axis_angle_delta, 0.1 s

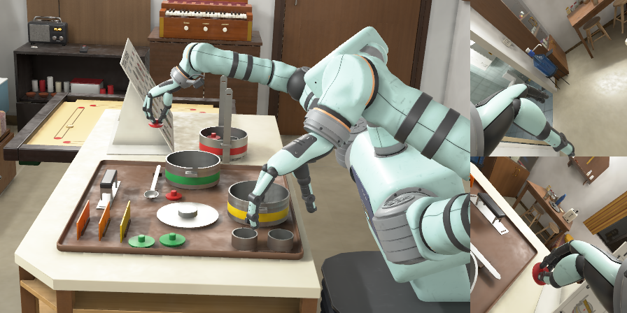R 636 -471 133, 8 1 -100, 99 7 8, 5, tips 13 32 104, 20 48 105, 5 51 105. L 386 429 268, 0 0 -100, -87 -50 0, 81, tips 13 10 103, 18 -89 104, 3 -90 105. Base. Camera 485 1281 640, -3 -94 -33, -100 2 5

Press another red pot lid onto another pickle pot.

right position: -4.6 -2.2 0.1; rotation: -0.12 0.21 0.97 2.6; gripper: 0.0; thumb: 0.1 1.3 -0.5; index: -0.1 -0.6 -0.2; middle: 0.0 -0.6 -0.3
left position: 0.0 0.0 0.0
base: 0.0 0.0 0.0
